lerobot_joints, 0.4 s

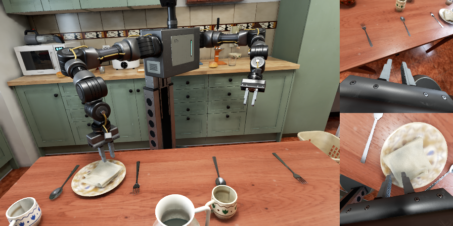R joints 103 96 -120 93 -72 -2 -93, 282 -674 67, 1 0 -100, 0 -100 0, 28. L joints 92 15 -106 88 -32 5 -92, 591 -57 177, 15 -65 -74, -98 -21 -1, 26. Torso joints 717. Camera 922 -953 535, -64 65 -41, 73 68 -5
{"right_j1.pos": 102.8, "right_j2.pos": 96.2, "right_j3.pos": -120.5, "right_j4.pos": 93.5, "right_j5.pos": -71.9, "right_j6.pos": -2.4, "right_j7.pos": -92.6, "right_grip.pos": 25, "left_j1.pos": 92.2, "left_j2.pos": 15.3, "left_j3.pos": -106.1, "left_j4.pos": 87.9, "left_j5.pos": -32.4, "left_j6.pos": 5.0, "left_j7.pos": -92.1, "left_grip.pos": 23, "t1.pos": 717.2}

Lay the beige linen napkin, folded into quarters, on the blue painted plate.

{"right_j1.pos": 101.5, "right_j2.pos": 97.8, "right_j3.pos": -117.6, "right_j4.pos": 85.1, "right_j5.pos": -73.6, "right_j6.pos": -0.3, "right_j7.pos": -62.8, "right_grip.pos": 25, "left_j1.pos": 92.2, "left_j2.pos": 15.3, "left_j3.pos": -106.1, "left_j4.pos": 87.8, "left_j5.pos": -32.4, "left_j6.pos": 5.0, "left_j7.pos": -92.2, "left_grip.pos": 23, "t1.pos": 717.2}
